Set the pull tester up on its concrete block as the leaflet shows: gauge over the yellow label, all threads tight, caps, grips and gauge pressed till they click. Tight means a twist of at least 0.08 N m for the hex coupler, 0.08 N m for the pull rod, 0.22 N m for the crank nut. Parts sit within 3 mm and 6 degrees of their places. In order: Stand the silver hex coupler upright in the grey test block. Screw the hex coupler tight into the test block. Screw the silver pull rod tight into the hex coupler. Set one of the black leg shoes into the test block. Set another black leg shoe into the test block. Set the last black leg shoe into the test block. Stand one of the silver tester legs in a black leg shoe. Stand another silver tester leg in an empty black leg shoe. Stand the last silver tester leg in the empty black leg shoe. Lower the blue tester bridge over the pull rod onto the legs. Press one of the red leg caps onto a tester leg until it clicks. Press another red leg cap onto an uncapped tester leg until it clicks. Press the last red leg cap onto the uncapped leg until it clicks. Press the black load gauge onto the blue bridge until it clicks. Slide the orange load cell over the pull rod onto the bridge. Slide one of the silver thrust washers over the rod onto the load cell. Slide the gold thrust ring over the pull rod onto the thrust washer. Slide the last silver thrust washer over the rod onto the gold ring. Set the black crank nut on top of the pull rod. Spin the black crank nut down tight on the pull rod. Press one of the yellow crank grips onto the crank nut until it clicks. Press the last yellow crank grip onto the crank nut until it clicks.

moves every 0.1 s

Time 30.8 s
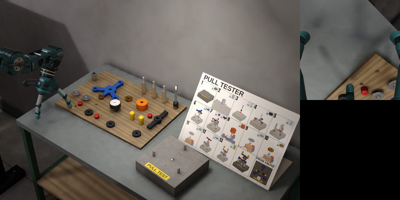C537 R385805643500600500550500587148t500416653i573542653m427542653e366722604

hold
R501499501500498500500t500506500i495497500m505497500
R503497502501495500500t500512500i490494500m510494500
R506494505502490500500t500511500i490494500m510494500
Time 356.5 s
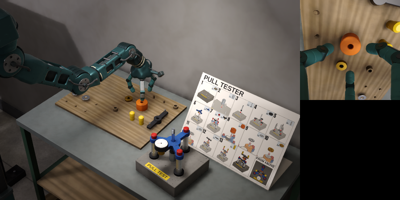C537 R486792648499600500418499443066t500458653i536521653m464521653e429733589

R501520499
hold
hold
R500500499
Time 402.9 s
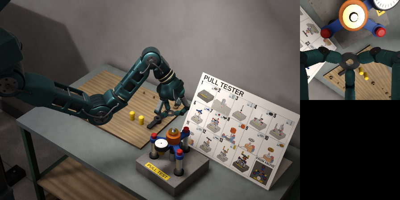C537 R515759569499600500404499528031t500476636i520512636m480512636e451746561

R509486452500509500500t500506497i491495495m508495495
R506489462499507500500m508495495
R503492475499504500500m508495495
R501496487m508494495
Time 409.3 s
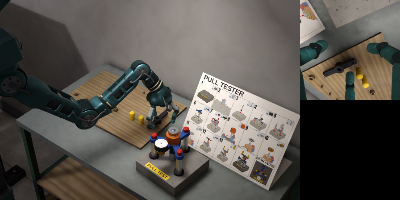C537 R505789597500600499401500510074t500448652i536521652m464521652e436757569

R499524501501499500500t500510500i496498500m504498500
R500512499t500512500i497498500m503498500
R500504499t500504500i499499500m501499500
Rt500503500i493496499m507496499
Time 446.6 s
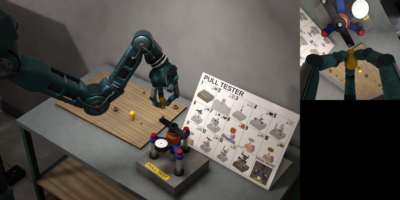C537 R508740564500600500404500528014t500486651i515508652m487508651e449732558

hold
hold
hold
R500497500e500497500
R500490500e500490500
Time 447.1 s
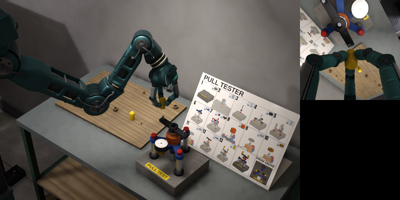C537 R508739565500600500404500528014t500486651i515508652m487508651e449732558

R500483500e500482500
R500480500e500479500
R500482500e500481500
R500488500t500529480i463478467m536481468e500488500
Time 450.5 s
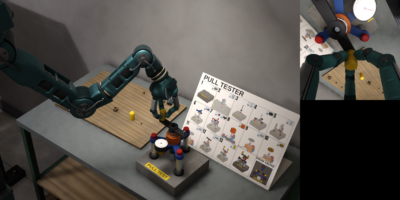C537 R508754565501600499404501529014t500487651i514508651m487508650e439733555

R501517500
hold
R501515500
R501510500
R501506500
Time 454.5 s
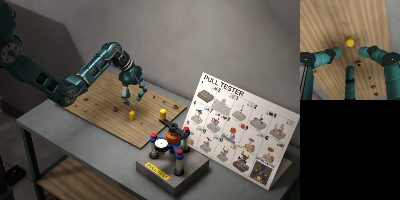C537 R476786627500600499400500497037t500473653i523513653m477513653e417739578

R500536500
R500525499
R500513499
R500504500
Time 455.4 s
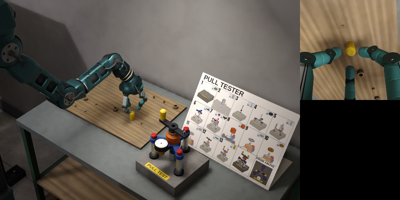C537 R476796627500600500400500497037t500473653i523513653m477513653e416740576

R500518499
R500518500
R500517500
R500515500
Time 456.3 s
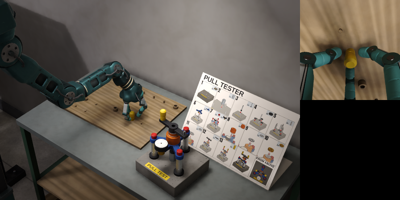C537 R476805627500600500400500497036t500474653i523513653m477513653e416739577

Ri495497500
Rt500505500i494497500m505497500
Rt500505500i494497500m505497500
Rt500505500i494497500
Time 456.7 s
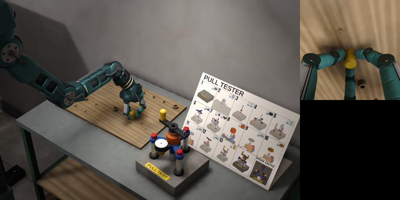C537 R476805627500600500400500497021t500482653i516509653m483510653e416739577

Rt500505500i494497499m505497500
Rt500501500i498499499m502499500
Rt500513494i483490490m516491491
Rt500525485i469482477m529483478
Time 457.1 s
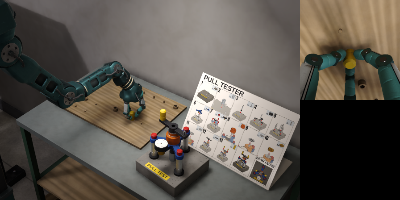C537 R476805627500600500400500497017t500483653i514508653m485509653e416739577

Rt500527483i467481474m531482475
Rt500523486i471483478m528484479
hold
Rm527484480
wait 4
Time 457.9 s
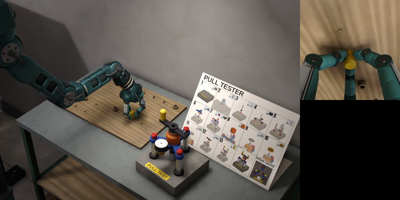C537 R476805627500600500400500497015t500484652i513507652m486508652e416739577

R501500501
hold
hold
R500491501t500527483i467481472m532481474
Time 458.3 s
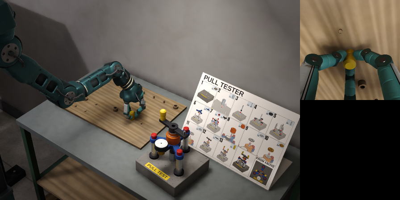C537 R476805627500600500400500497015t500484652i513507652m486508652e417739577

R500481501t500530480i464479468m535479470
R500471501t500531479i463478466m536479468
R499464499t500526483i468481474m532481475
R500454499t500524485i470483477m529483478
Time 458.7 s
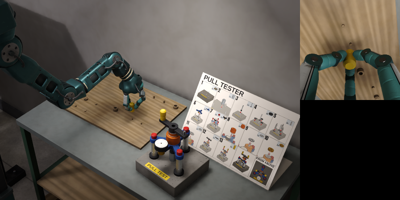C537 R476792627500600500400500497014t500485652i513507652m486508652e416740576

R501448499t500527483i467481473m532481474
R507445495499501500500t500530481i464479469m535479470
R513448489499504500500t500531479i463478466m536479468
R524456480500507500500
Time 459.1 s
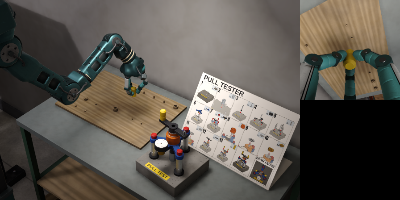C537 R480770624501600500400501500014t500485652i513507652m486508652e420737579

R533466472500510501500m536479468
R538474465499511501500t500529481i465480470m534480471
R539480461499512500500t500523486i471483478m528483479
R537483458500512500500t500522487i472484479m527484480
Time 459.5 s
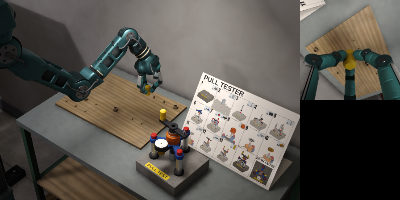C537 R494760612500600500401500514014t500485652i513507652m486508652e430731577

R535483457500512500500m527484480
R533482456500512500500m527484480
R531482454499512500500
R529483453499512499500
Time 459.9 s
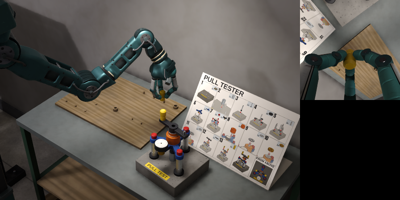C537 R509752591500600500406500534015t500484652i513507652m486508652e441726570

R527483452500512499500
R524483451500511500500
R523483449500511500500
R520483448499512500500
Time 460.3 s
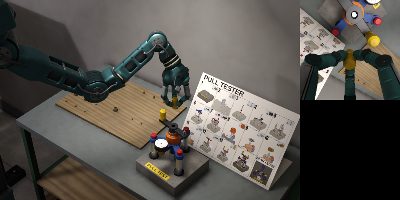C537 R520745570500600500413500549015t500484652i513507652m486508652e449721562

R518484448499512500500
R515485450500511499500
R512486454500509499500
R508489465500507500500
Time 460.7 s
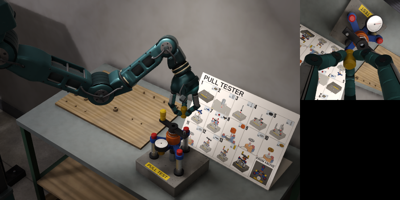C537 R526739549500600500421500561015t500484652i513507652m486508652e455716552

R505492476499505500500
R502496488
hold
R500500501500500500500
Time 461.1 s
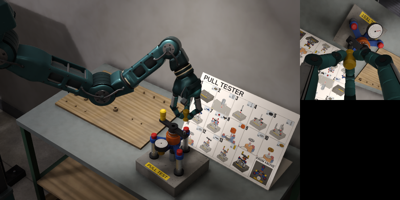C537 R527737545500600500423501564015t500484652i513507652m486508652e457714549

hold
R500501500
R499508499
R498516499
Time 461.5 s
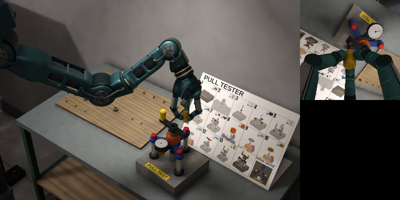C537 R527740545500600500423500564015t500484652i513507652m486508652e457715549

R498520499
R498521499
R499518499
R499514500
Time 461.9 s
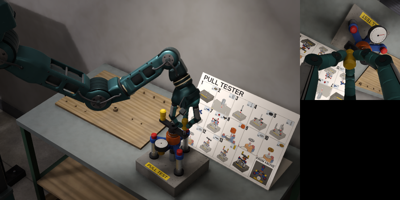C537 R526748544500600500423500564015t500484652i513507652m486508652e454719548

R500512500
R500512500t500523487m527483480
R500511500
R500510500
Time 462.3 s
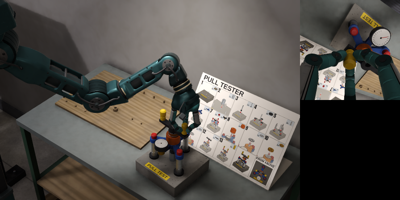C537 R526753544500600500423500564015t500484652i513507652m486508652e452721548

R500507501
Ri472484480m527483480
Rt500526484i469482476m530481476
Rt500529482i466480472m533479472
Rt500531479i463478467m536478468
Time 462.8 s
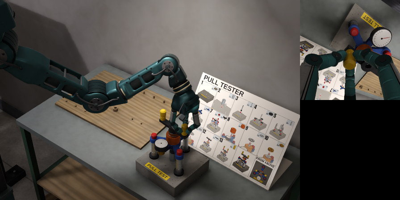C537 R526753544501600500423501564014t500485652i513507652m486508652e452721548

R499504500i463478467m536478468
R499506500i463478467m536478468
R499509500i464478467m536478468
R499511500
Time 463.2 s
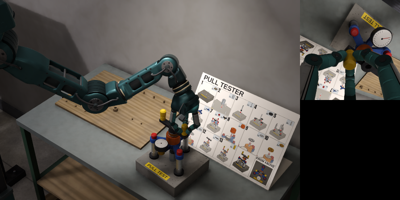C537 R526753544501600500423501564014t500485651i512507652m486508651e452722548

R499513500
R499515501
R499517501
R499518501
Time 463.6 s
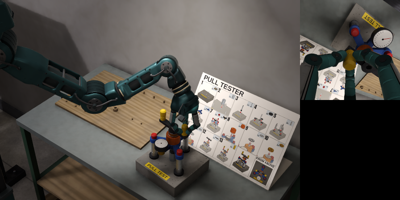C537 R526754544503600500423502564014t500485651i512507651m486508651e452722548

hold
hold
R499514501
R499509501
R499505501
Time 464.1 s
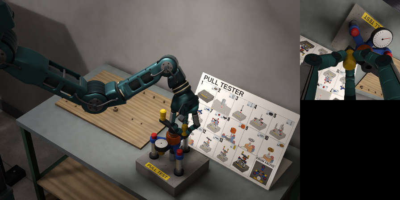C537 R526754544502600500423501564014t500485651i512507651m486508651e452722548

R499502501
R499501501
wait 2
Rt500517491i479488486m521488487
Rt500501500i499500500m501500500
Rt500499500i501500500m499500500
Rt500499500i501500500
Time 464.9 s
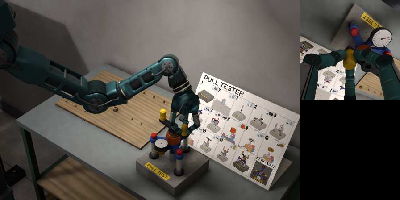C537 R526753544501600500423501564018t500483652i514508652m485509652e452722548

Rt500499499i501501499m499500499
Rt500498499i502501499m499501499
Rt500494500i507504500m495503500
Rt500493501m495503501
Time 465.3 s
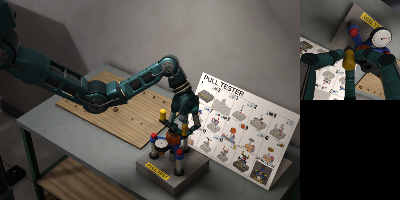C537 R526754544500600500423500564023t500479652i516509651m483510651e452722548

Rt500496501
hold
R500496500
R500489500
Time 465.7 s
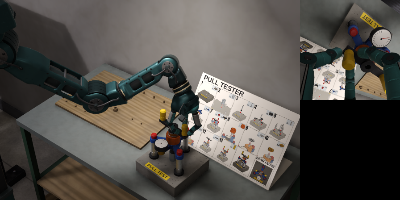C537 R526753544500600500423500564032t500475652i521512652m479512652e452722548

R500482500
R499476499
R496473499
R492471500
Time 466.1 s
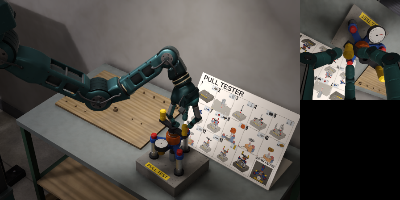C537 R525744544500600500423501564032t500475652i521512652m479512652e454719548

R486471500t500494500i505503500m494503500
R481470500t500489500i510506500m490506500
R480473500t500484500i514508500m486508500
R484479500t500487500i513507500m488507500
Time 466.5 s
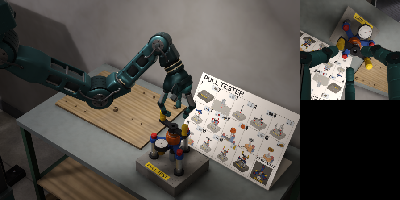C537 R518732544501600500423501564052t500465653i529517652m471517652e455718549

R490488500
R496495500
R500499500
hold
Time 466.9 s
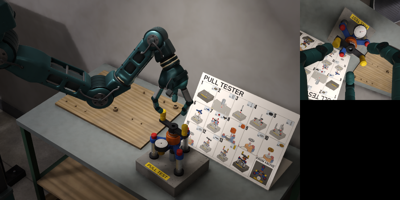C537 R516729544501600500423501564069t500457653i537522652m463521652e455717549

hold
hold
hold
hold
